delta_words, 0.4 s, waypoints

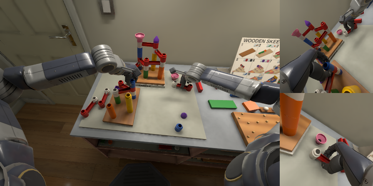R 272 543 494, 0 100 0, 32 0 95, 15, tips 15 32 124, 23 62 125, 7 62 125, -10 41 57, -22 41 51. L -42 419 403, 3 100 1, -46 2 -89, 22, tips 17 -30 124, 25 -67 126, 6 -67 125, -10 -43 56, -22 -42 51. Base. Camera 1395, 0 78 62, 100 0 0

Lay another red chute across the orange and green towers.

R up 6 away 1 close 15t502517494i499491497m499492497r500502499l500500500 L left 1 down 6 tipnear 1 close 15t500485495i498508497m500506497r499500500l501501501
